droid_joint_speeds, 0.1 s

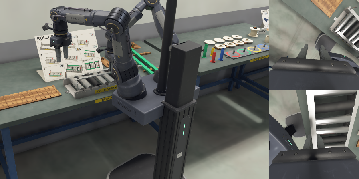R joints -30 46 25 106 -39 55 2, 316 86 139, 0 0 -100, 98 -19 0, 17. L joints -16 -15 -38 99 -28 85 -1, 268 449 331, 0 -1 -100, 35 -94 0, 43. Torso joints 581. Base. Camera -1012 1174 981, 62 -61 -49, -67 -74 6

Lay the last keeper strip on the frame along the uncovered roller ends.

[-0.02, 0.05, 0.01, -0.06, 0.01, 0.05, -0.04, 0.92, 0.00, 0.00, 0.00, 0.00, 0.00, 0.00, 0.00, 0.61, 0.000, 0.000, 0.000, 0.00]
